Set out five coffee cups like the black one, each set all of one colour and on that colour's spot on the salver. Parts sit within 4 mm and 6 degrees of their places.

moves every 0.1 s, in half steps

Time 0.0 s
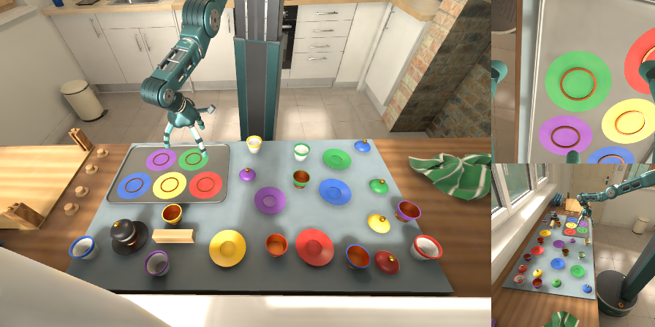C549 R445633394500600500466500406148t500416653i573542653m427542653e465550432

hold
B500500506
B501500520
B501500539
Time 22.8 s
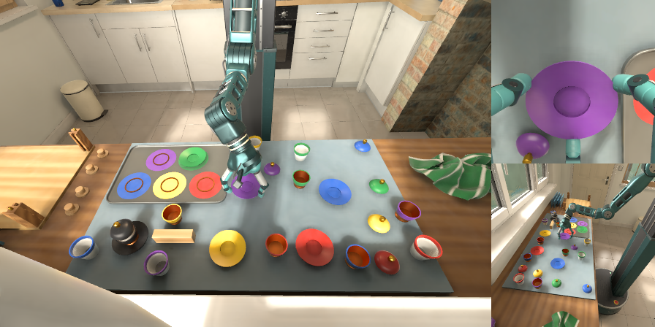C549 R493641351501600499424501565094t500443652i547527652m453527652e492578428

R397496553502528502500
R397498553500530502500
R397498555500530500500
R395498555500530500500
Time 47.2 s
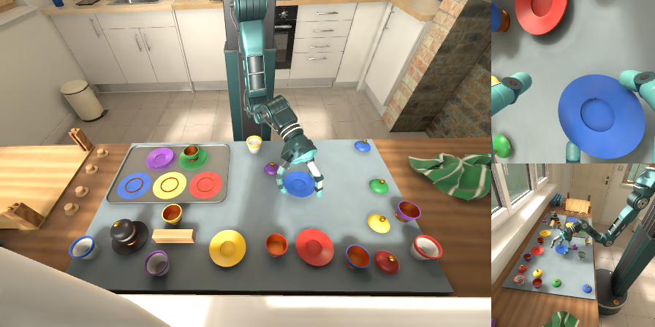C549 R535638347522588458460548578107t500442654i555532653m445532653e506631439

R388498511502526502500
R388500511500528502500
R388500509500528502500
R388500509500528500500
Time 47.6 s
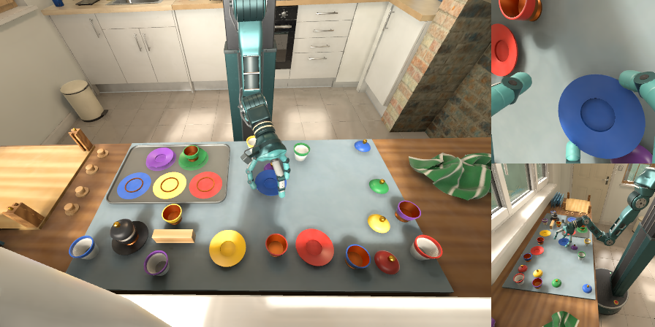C549 R514638348514588455474547584107t500442654i555532653m445532653e500632444

R388498509500528500500
R390500511500530502500
R390498511500530502500
R390498511500530502500
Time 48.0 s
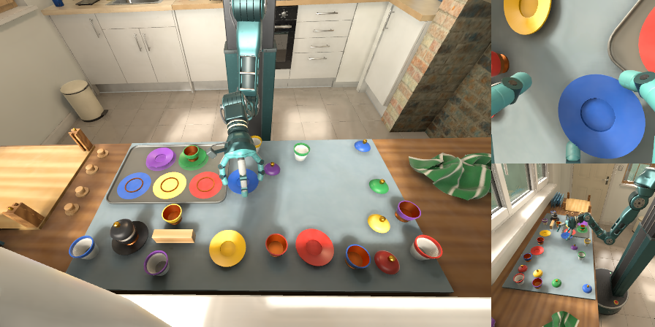C549 R488638350504588453494547588107t500442654i555532653m445532653e496633446

R390498511500530502500
R388500511502530500500
R388500509502528500500
R388498509500528502500
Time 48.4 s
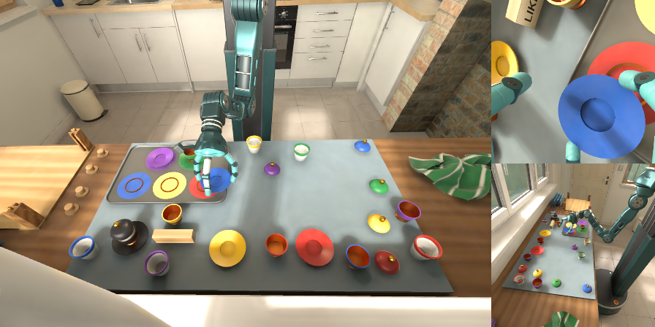C549 R468638352496588454510547588107t500442654i555532653m445532653e492632445

R390498509500528502500
R390498511500528502500
R390498511500526500500
R388498511500526500500
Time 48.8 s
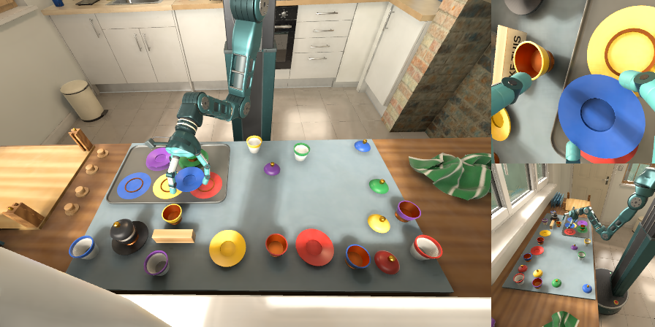C549 R442637354486588455528547584107t500442654i555532653m445532653e485630442

R388498509500524502500
R388500509500524502500
R390500511500522502500
R390498511500522502500
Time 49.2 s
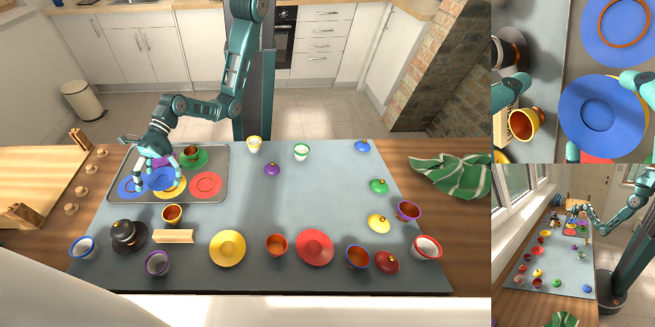C549 R418637355478588458541547578107t500442654i555532653m445532653e477627438

R390498511500520502500
R394500509500520500500
R400504509500518500500
R422508506500514500500
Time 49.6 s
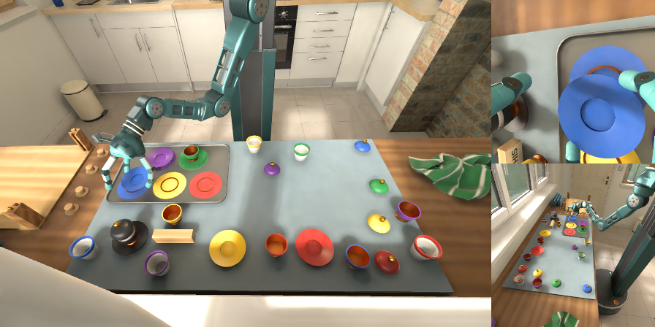C549 R397638357473589462552546572107t500442654i555532653m445532653e467621434

R446510505500508502500
R474508503500504502500
hold
hold
